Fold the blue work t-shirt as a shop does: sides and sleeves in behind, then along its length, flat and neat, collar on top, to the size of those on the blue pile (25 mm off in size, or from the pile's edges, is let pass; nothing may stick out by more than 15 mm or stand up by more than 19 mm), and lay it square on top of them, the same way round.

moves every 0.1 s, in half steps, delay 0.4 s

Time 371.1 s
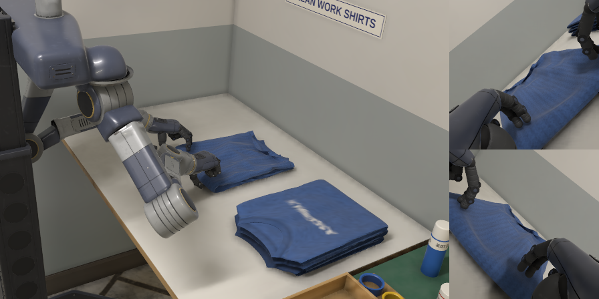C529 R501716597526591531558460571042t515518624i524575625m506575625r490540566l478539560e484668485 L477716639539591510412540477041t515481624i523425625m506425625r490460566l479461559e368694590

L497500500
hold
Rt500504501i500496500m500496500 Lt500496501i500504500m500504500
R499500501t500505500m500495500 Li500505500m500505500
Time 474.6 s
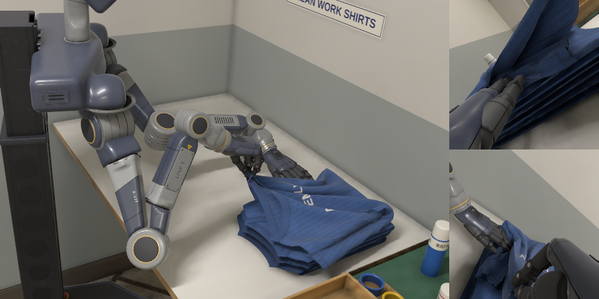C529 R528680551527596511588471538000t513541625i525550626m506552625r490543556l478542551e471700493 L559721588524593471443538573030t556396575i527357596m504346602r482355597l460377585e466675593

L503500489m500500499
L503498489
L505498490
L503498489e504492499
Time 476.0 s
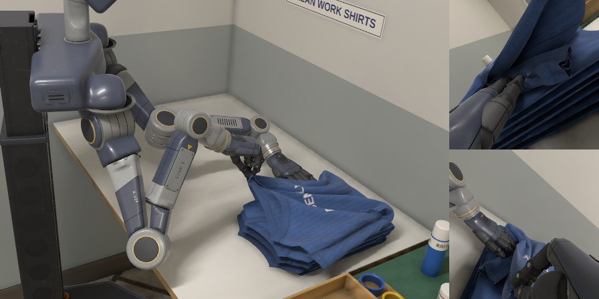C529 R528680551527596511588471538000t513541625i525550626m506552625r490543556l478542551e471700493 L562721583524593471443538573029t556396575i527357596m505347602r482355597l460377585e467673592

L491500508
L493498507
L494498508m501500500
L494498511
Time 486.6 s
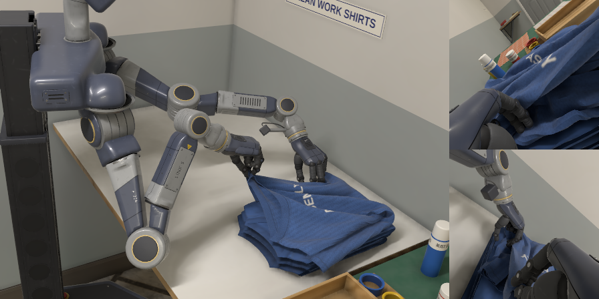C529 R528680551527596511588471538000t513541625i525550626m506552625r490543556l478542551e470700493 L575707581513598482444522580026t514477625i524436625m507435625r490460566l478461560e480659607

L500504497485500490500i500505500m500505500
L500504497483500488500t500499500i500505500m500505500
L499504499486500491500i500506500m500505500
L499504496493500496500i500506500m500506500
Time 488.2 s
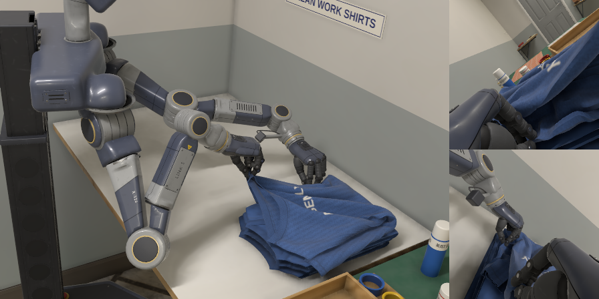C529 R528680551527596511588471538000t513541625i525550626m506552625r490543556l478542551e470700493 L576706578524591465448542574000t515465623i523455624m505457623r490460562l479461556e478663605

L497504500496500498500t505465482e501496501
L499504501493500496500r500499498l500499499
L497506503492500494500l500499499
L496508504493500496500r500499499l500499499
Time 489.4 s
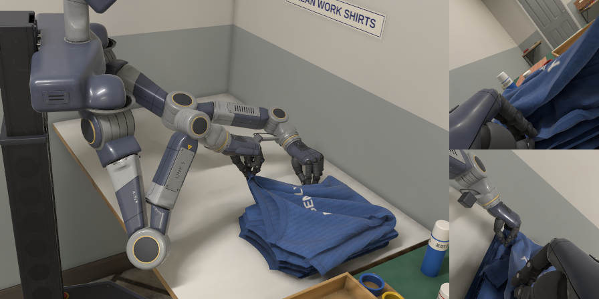C529 R528680551527596511588471538000t513541625i525550626m506552625r490543556l478542551e471700493 L576707579528587460450548572000t515462623i524453625m506458623r490457556l478459551e478664603

L493504510
L493506510
L493506510
L493504510
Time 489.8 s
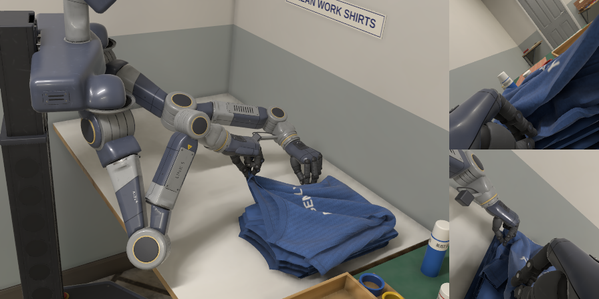C529 R528680551527596511588471538000t513541625i525550626m506552625r490543556l478542551e471700493 L575707580528587460450549572000t515462623i524453625m506457623r490457556l478459551e477664603

hold
hold
hold
L497500506500500500500
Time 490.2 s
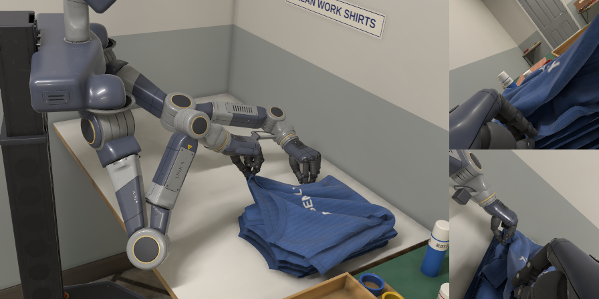C529 R528680551527596511588471538000t513541625i525550626m506552625r490543556l478542551e471700493 L574707581528587460450549572000t515462623i524453625m506457623r490457556l478459551e477665602

L497496506
L497492506499500499500
L497488503
L496488501499500499500
L496492504499500499500
L496496507
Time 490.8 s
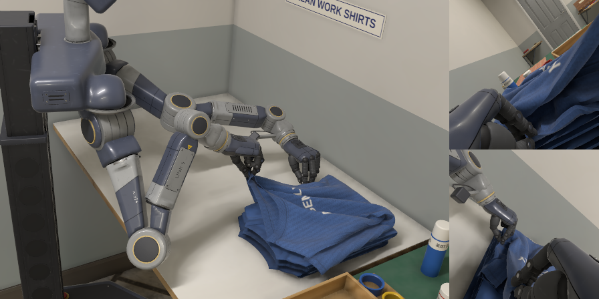C529 R528680551527596511588471538000t513541625i525550626m506552625r490543556l478542551e471700493 L574707582528587460450549572000t515462623i524453625m506457623r490457556l478459551e477665602

L494496508497500500500
L491498511496500498500
L491498514
L490498515
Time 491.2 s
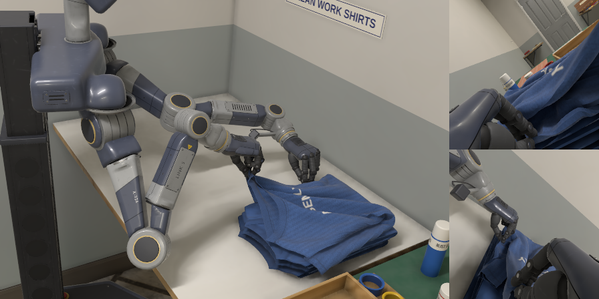C529 R528680551527596511588471538000t513541625i525550626m506552625r490543556l478542551e471700493 L574705582529587459451550571000t515462623i524453625m506458623r490457556l478459551e476665602

L490498515499500499500
L490498515
L491498517
L491498517499500499500
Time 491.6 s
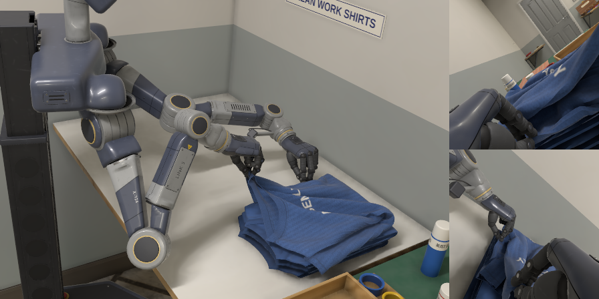C529 R528680551527596511588471538000t513541625i525550626m506552625r490543556l478542551e471700493 L573705584529586458451552570000t515462623i524453625m506457623r490457556l478459551e476665601

L491498514
hold
hold
hold
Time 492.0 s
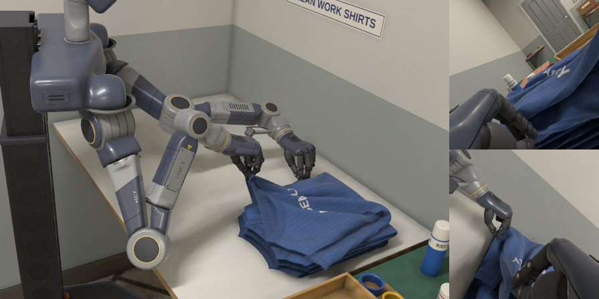C529 R528680551527596511588471538000t513541625i525550626m506552625r490543556l478542551e471700493 L571705587530585457451552570000t515462623i524453625m506457623r490457556l478459551e476666601

L497498503
hold
R497500503
R496506504
R496514504
R494518505500498500500
R493520507
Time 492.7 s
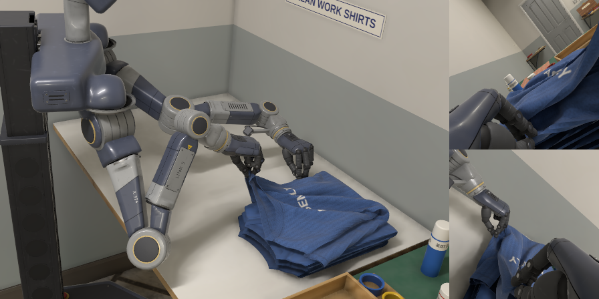C529 R528680551527596511588471538000t513541625i525550626m506552625r490543556l478542551e471700493 L570705589530585457451553570000t515462623i524453625m506457623r490457556l478459551e476666601

R494522508500498503500 L494498505
R493524513 L493498510500498500500
R491526514499498501500 L491498511501498501500
R488526514499498501500 L490498512
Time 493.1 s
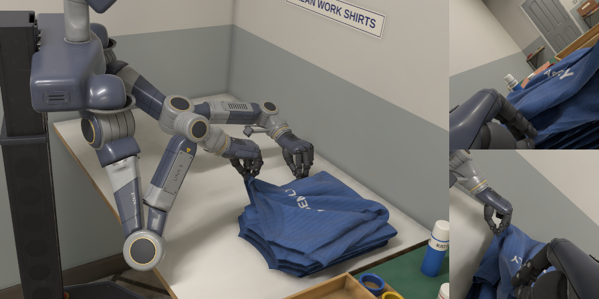C529 R528683552526596511588471538000t513541625i525550626m506552625r490543556l478542551e468703495 L570705589530585457451553570000t515462623i524453625m506457623r490457556l478459551e476666601

R488524514499498501500 L490498515501498501500
R488524517499498501500 L488498517
R487522518499496501500 L488496517501498501500e500496497
R487522521500494503500 L490496518e499496499
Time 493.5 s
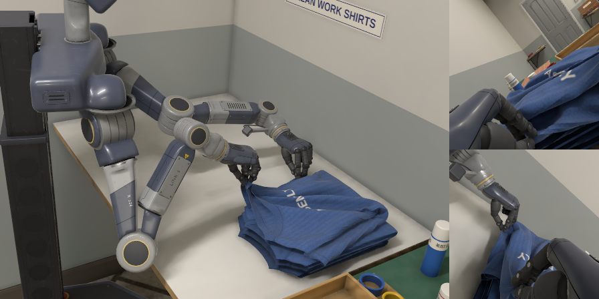C529 R527689554525596511588473540000t513541625i525550626m506552625r490543556l478542551e462707499 L569705590530585457451552569000t515462623i524453625m506457623r490457556l478459551e475667601

R485522525498492504500e484508509 L488496519503498500500e500498500
R484522526497490503500e487506510 L487500521
R482520528497490503500e487508512 L487500521501496501500
R481518532498490504500e490508515 L487498521501496501500
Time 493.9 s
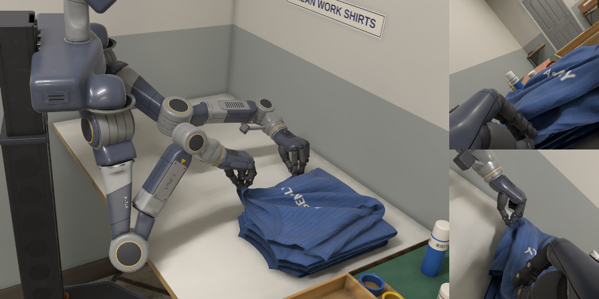C529 R524694557523597511587475542000t513541625i525550626m506552625r490543556l478542551e457711503 L567704593530586459449551569000t515462623i524453625m506457623r490457556l478459551e475667600

R479516533500490503500e494506511 L485498519501496501500
R479512533500490503500e501504507 L487500521503496503500
R481508532497490503500e507500504 L487500521503496503500
R481508532497490503500e511498503 L487498521501496501500
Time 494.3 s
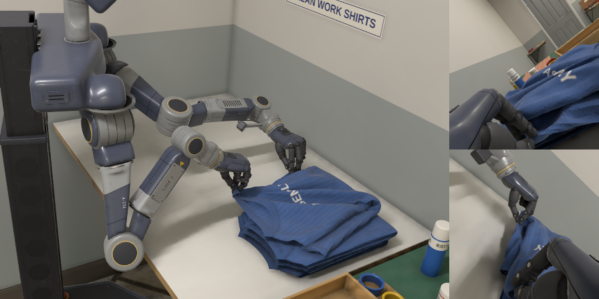C529 R521699562520597511585477548000t513541625i525550626m506552625r490543556l478542551e453713506 L565704597530587460447550569000t515462623i524453625m506457623r490457556l478459551e474667599

R481508532497490503500e514498500 L487500521501494501500
R481506532499490501500e516498499 L487500521501494501500
R482504531499492501500e517496501 L487500518501496501500
R481504529500492503500 L487500518501496501500
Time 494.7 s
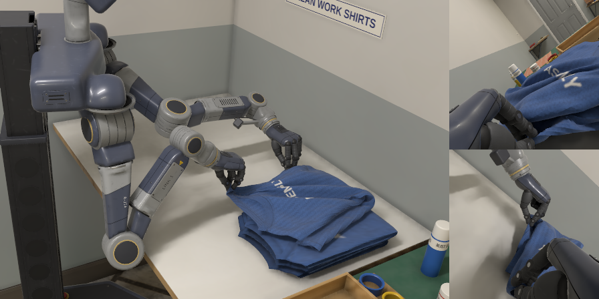C529 R517702569517598511581480555000t513541625i525550626m506552625r490543556l478542551e453713508 L563705601530588463445548568000t515462623i524453625m506457623r490457556l478459551e473668598

R482502528500490503500 L487500518501496501500
R484502529497492503500 L488502519501496501500
R485502528497492503500 L490502518503496500500
R484502526499492501500 L491502517503496500500
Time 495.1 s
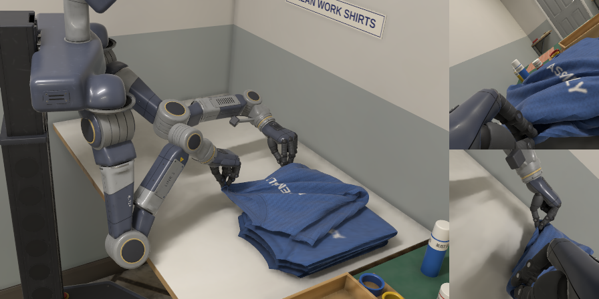C529 R513704576514598511578482560000t513541625i525550626m506552625r490543556l478542551e456713509 L560705606531588465441547566000t515462623i524453625m506457623r490457556l478459551e473668597

R485500525500494500500 L488500514501496501500
R487500524499494501500 L488500514
R487500521499494501500 L491500511501498501500
R490500518499494501500 L494500511
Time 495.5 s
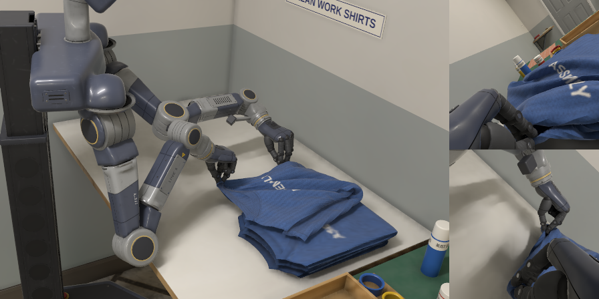C529 R510705582511599510574485566000t513541625i525550626m506552625r490543556l478542551e461712509 L558706610531589467439545565000t515462623i524453625m506457623r490457556l478459551e472669596

R491500511 L496500507500498500500
hold
hold
hold
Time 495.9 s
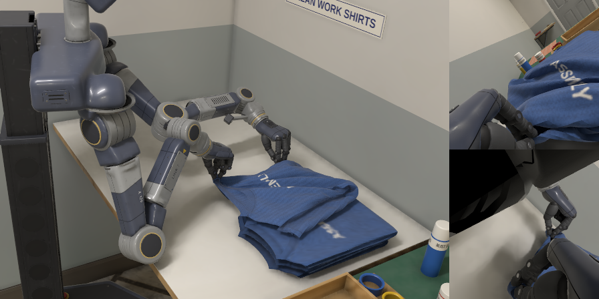C529 R507705587510599510571486569000t513541625i525550626m506553625r490543556l478542551e465711510 L556706612531590469437544564000t515462623i524453625m506457623r490457556l478459551e471670596

R499498501
B499500502
B498499505
L496498501 B497498507
B496498510
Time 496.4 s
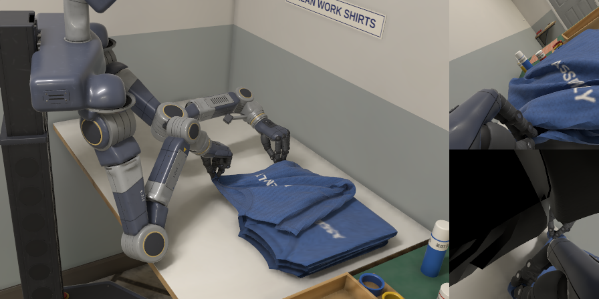C529 R507705588510599509570487570000t513541625i525550626m506553625r490543556l478542551e466711511 L556706613531590469436544563000t515462623i524453625m506457623r490457556l478459551e471671596

B495498512
B494498514
B494498515
B493497516
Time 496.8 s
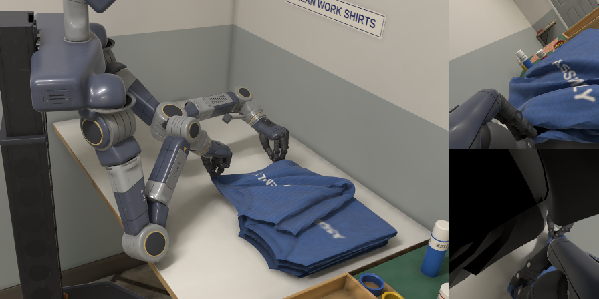C529 R506705589510599509569487571000t513541625i525550626m506553625r490543556l478542551e466711511 L555706614531590469436544563000t515462623i524453625m506457623r490457556l478459551e470671596

B493497517
B493497517
B494498516
B495498514
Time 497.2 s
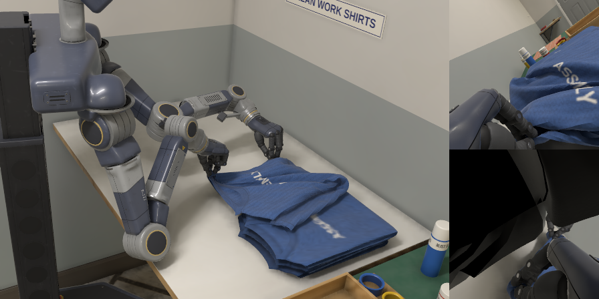C529 R503705591509599510566486574000t513541625i525550626m506553625r490543556l478542551e467711512 L551706619533590471433544560000t515462623i524453625m506457623r490457556l478459551e467671597

B495498513
B496498511
B497499508
B498499505
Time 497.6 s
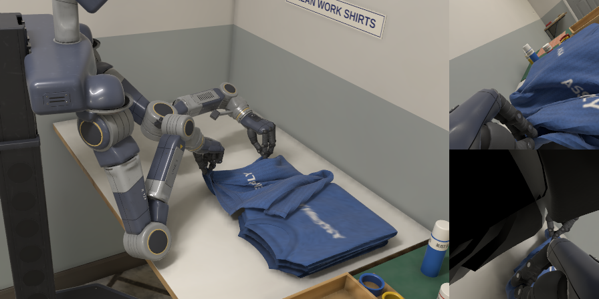C529 R500705594509599510562486577000t513541625i525550626m506553625r490543556l478542551e467711513 L546706623534590472430544557000t515462623i524453625m506457623r490457556l478459551e464671598

B499500503
hold
hold
R500500503
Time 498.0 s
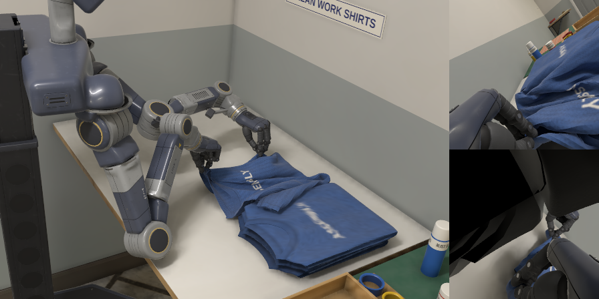C529 R498705595509599511560486579000t513541625i525550626m506553625r490543556l478542551e468711513 L543706627535590474428544554000t515461622i524453625m505460622r490457556l478459551e462671599

hold
R500500503
hold
hold
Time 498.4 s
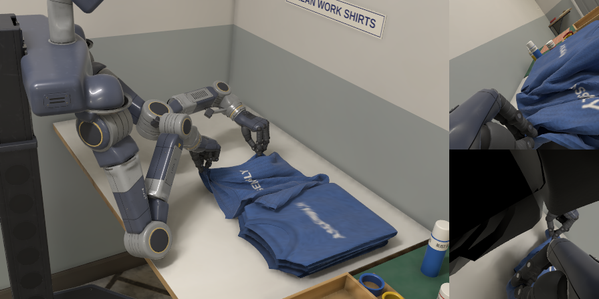C529 R497705596509599511559486579000t513541625i525550626m506553625r490543556l478542551e468711513 L542706627535590474428544554000t515461622i524453625m505460622r490457556l478459551e461671599

hold
hold
hold
hold
hold
R501500501
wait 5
R500502503 L501502501
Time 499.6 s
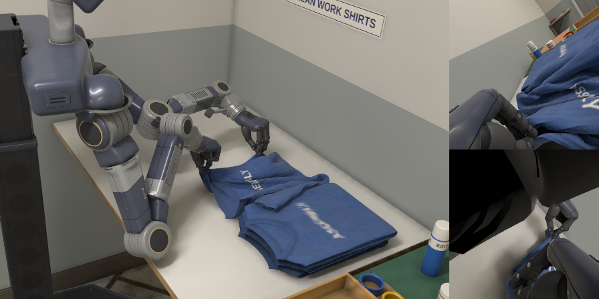C529 R498705595509599511559486579000t513541625i525550626m506553625r490543556l478542551e468711513 L542706627535590474428544554000t515461622i524453625m505460622r490457556l478459551e461671599

Re490498501
Re480496499 Le499494501
R496500501e472492499 L496500501e497490503
Re463488499 Le497486503
Re456484500 Le497484506
Re452480501 Le497482508
Re452476501 Le497480508
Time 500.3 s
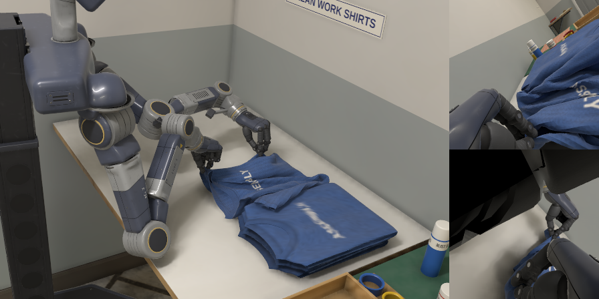C529 R498706596508599511559487579000t513541625i525550626m506553625r490543556l478542551e466710513 L543707628535590474428544554000t515461622i524453625m505460622r490457556l478459551e461670600

R499502501e459472495 Le497478508
Re474464484 L499500501e497478508
Re488456473 Le495478510
Re498452466 Le495478510
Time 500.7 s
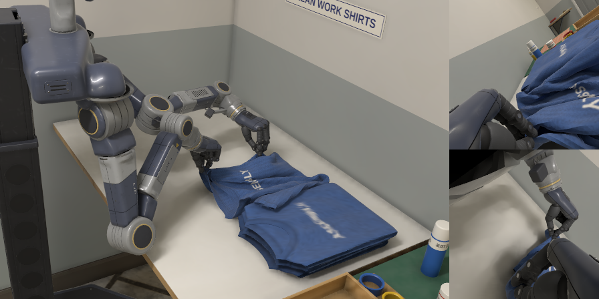C529 R498705596508599511559487579000t513541625i525550626m506553625r490543556l478542551e457707513 L543706628535590474428544554000t515461622i524453625m505460622r490457556l478459551e460667600

Re504454469 Le495478510
R497500500e505458473 Le497480508
Re502464479 Le497482508
Re502468484 Le497484508
